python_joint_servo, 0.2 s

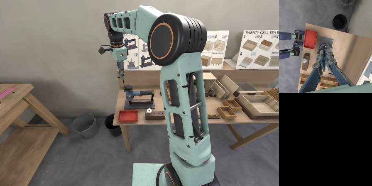R joints -14 31 21 68 -11 83 94, 523 255 1111, -1 -1 -100, 86 50 -1, 3. Torso joints 332. Base. Camera 2 137 1472, 72 1 -70, 2 -100 0
arm.servo_j([-0.251, 0.533, 0.370, 1.194, -0.188, 1.454, 1.641])
arm.gripper.move(0.003)
torso.move(0.332)
base.move(0.000, 0.000, 0.000)

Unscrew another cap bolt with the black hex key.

arm.servo_j([-0.321, 0.532, 0.257, 1.178, -0.131, 1.459, 2.125])
arm.gripper.move(0.000)
